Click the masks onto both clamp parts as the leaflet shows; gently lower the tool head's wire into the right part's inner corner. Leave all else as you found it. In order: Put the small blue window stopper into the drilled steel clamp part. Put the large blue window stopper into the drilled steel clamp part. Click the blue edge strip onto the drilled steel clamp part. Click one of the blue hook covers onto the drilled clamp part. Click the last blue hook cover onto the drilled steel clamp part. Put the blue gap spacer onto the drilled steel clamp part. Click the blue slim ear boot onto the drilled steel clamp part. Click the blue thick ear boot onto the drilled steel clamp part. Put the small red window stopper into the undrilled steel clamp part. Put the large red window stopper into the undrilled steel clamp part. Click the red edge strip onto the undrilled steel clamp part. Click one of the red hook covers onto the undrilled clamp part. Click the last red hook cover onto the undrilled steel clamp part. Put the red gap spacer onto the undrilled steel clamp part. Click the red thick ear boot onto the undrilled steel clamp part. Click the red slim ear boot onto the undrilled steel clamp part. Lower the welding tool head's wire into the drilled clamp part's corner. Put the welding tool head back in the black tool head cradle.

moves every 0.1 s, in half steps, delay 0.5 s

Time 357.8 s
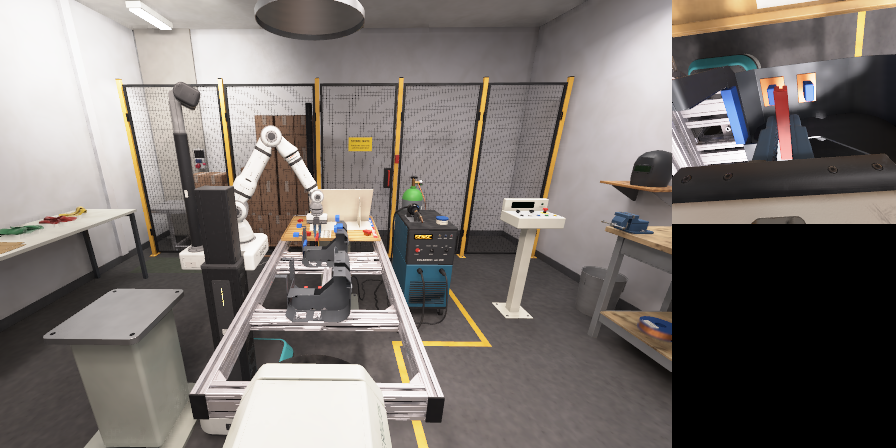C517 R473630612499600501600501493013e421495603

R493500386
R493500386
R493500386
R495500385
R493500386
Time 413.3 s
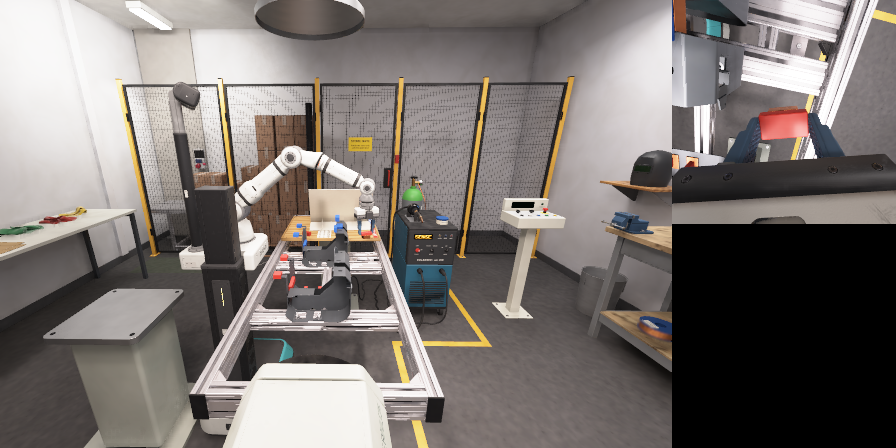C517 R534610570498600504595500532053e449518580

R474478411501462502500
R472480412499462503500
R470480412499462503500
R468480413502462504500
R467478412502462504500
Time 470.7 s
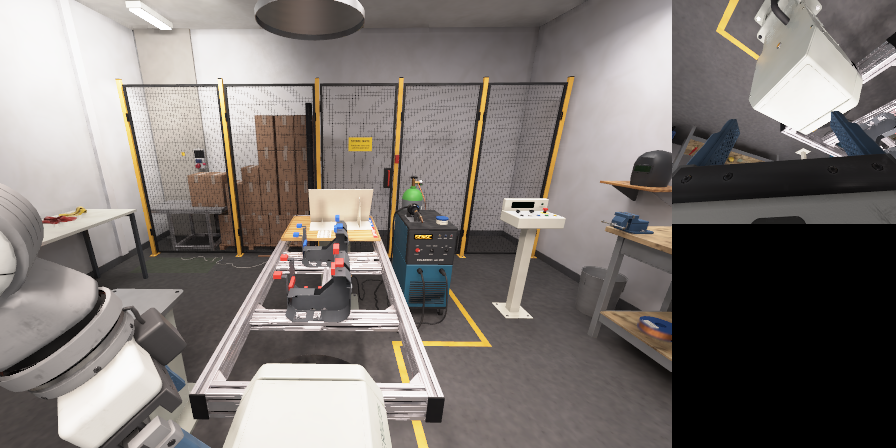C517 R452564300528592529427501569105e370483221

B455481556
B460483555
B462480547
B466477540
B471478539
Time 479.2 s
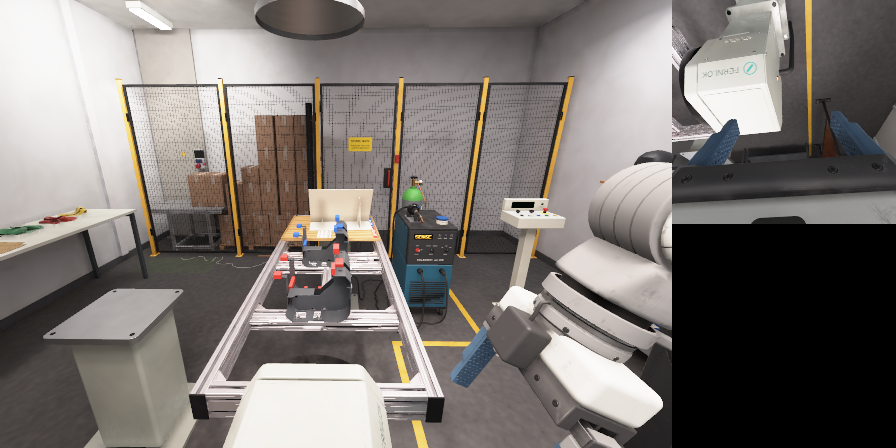C517 R525564294460591505490501401105e636483276

B481454483
B479454484
B476455484
B474455484
B472455484
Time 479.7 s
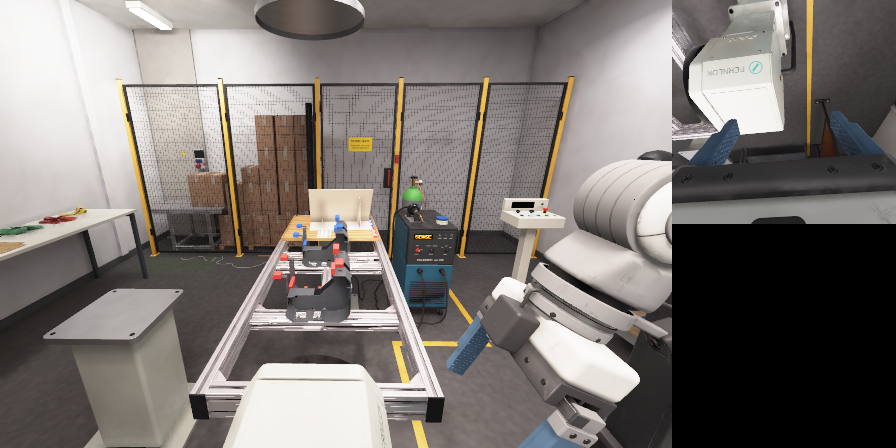C517 R525564300460591504491501400105e637483284

B469456484
B467456484
B465456484
B463457484
B461457484
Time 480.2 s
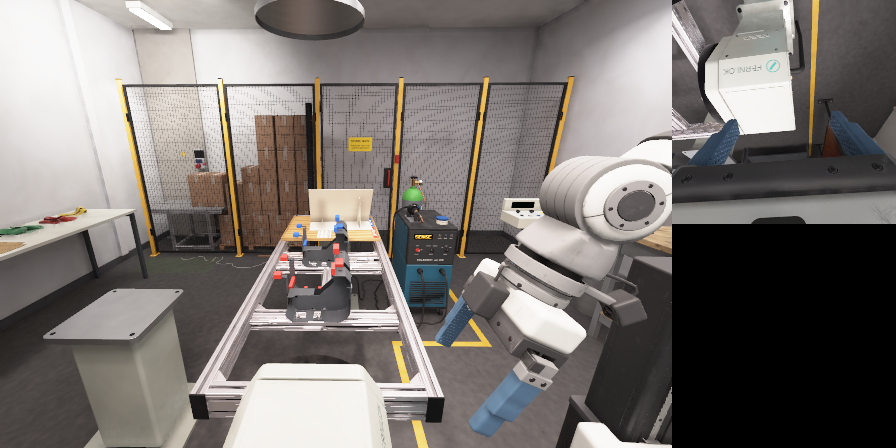C517 R526564313460591504492501400105e638483297

B460458484
B458458484
B456459485
B454459485
B453460485
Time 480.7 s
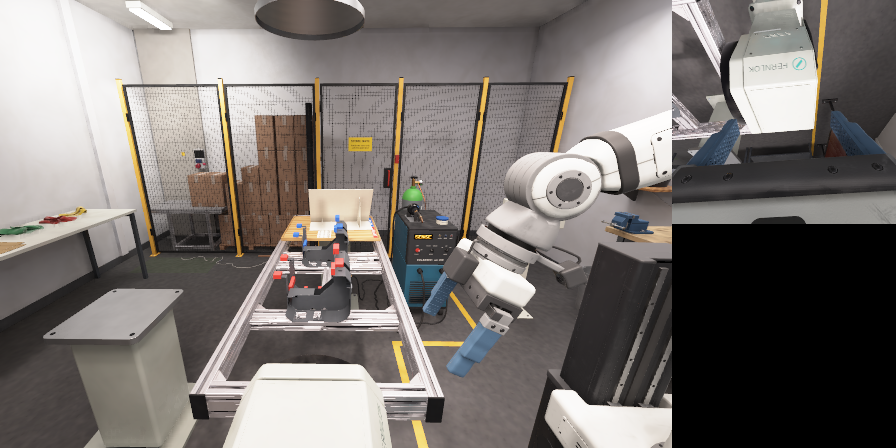C517 R528564331460591504492501400105e640483317

B452461484
B450461485
B449462485
B448462485
B446463485
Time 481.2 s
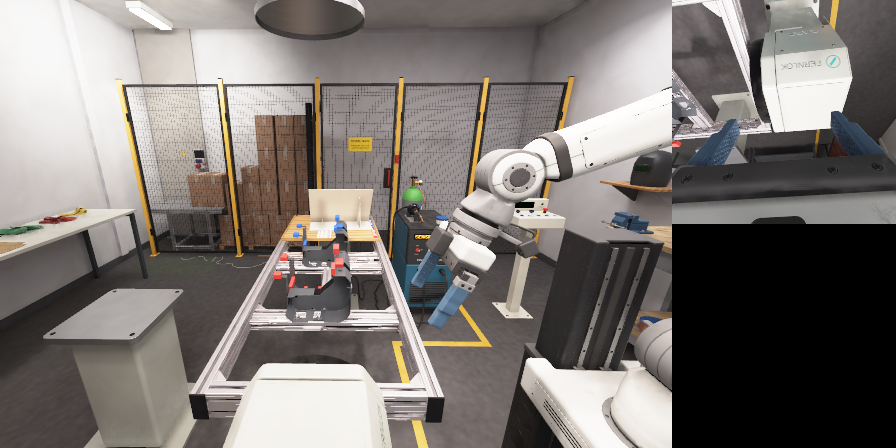C517 R530564354460591503493501400105e642483341

B445464485
B445464485
B444465485
R501500497 B444465485
B443466485
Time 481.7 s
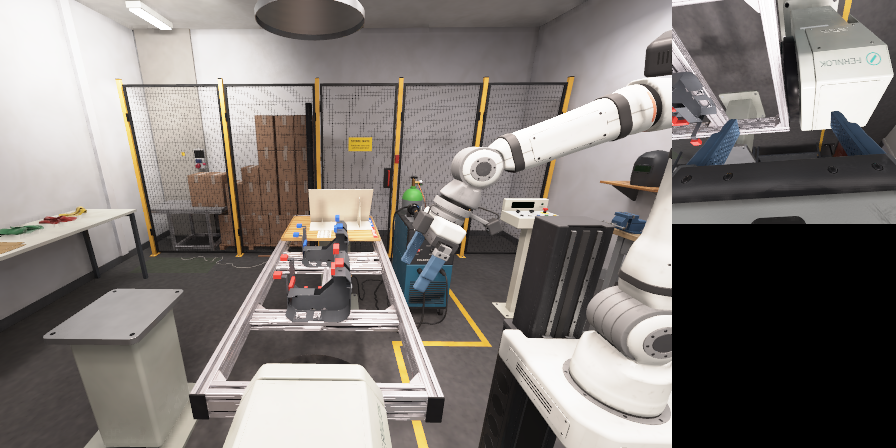C517 R532564380460591503494501400105e644483368

B442467485
B442467485
B442468485
B442468485
B442469485
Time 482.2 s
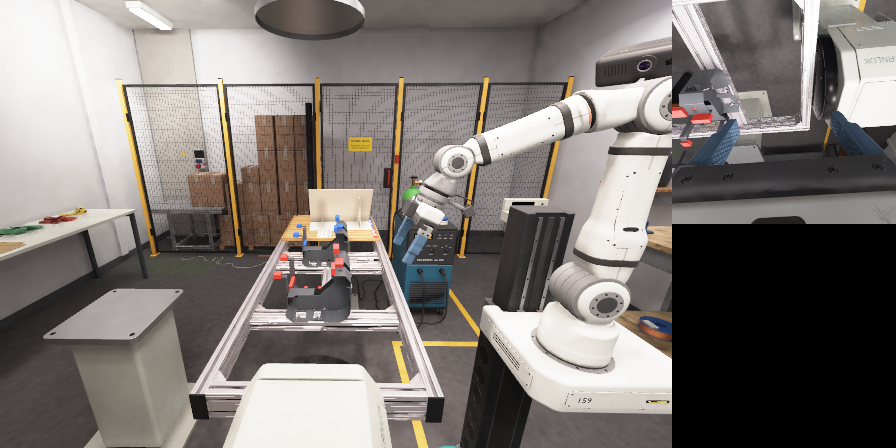C517 R534564408460591503495501400105e646483397

B443469485
B443470485
B443471485
B443471485
B444472485
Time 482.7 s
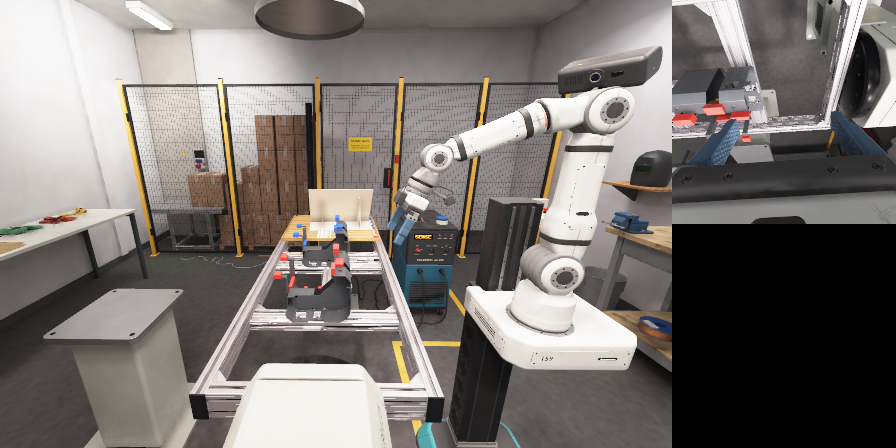C517 R535564434460591502496501400105e647483422

B444472485
B445473485
B446473485
B447474485
B448474485
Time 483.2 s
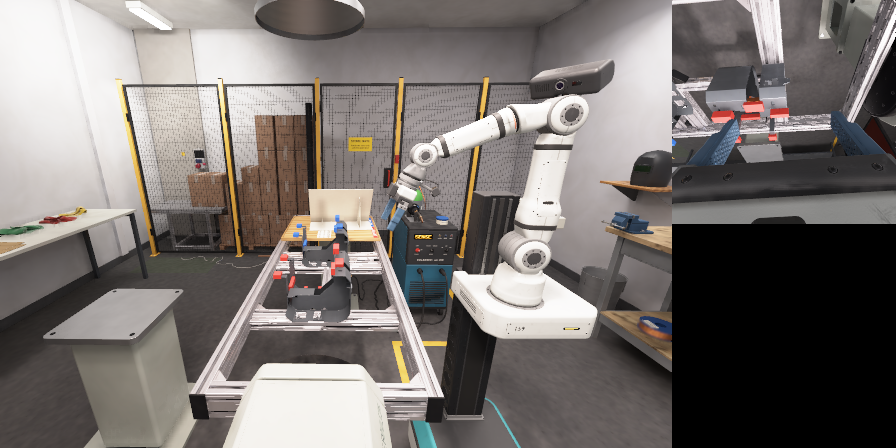C517 R537564466460591502497501400105e649483458

B450475484
B451475484
B452476484
B454476485
B456477485
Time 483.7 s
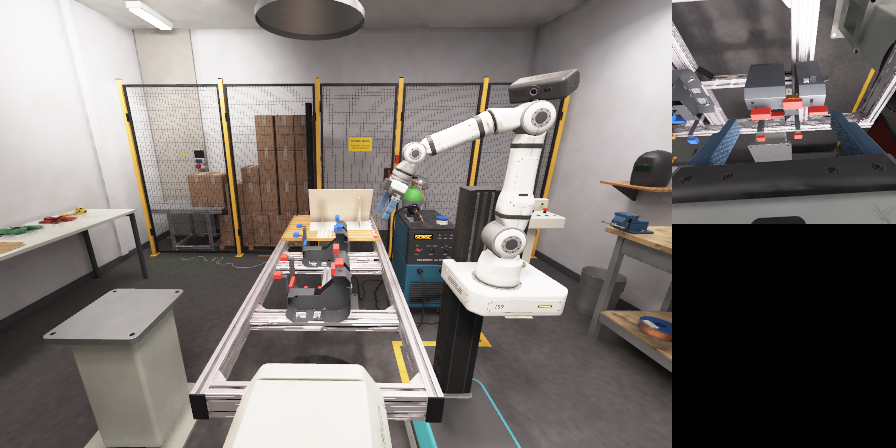C517 R538564493460591501498501400105e650483485

B457477484
B458477484
B460478484
B463478484
B465478483
